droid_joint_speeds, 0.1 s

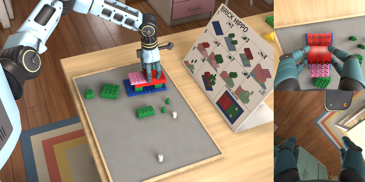R joints -14 132 28 98 132 -92 -66, 413 -322 347, 0 0 -100, 0 100 0, 112, tips 19 -66 131, 19 66 131, -19 66 131, -19 -66 131. L joints 24 107 -53 88 -73 61 -75, 321 625 73, 7 4 -100, 53 -85 0, 43, tips 19 29 129, 19 -30 130, -19 -37 131, -19 36 131. Torso joints 580. Base. Camera 584 -305 913, -23 68 -70, 94 33 0

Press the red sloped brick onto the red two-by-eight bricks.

[0.00, 0.00, 0.00, 0.00, 0.00, 0.00, 0.00, 0.00, 0.000, 0.000, 0.000, 0.000, 0.000, 0.000, 0.000, 0.000, 0.000, 0.000, 0.000, 0.000, 0.01, 0.02, 0.01, 0.01, 0.01, 0.02, 0.00, 0.65, 0.000, 0.050, 0.010, 0.000, -0.080, 0.010, 0.000, -0.101, 0.010, 0.000, 0.101, 0.010, 0.000, 0.000, 0.000, 0.00]
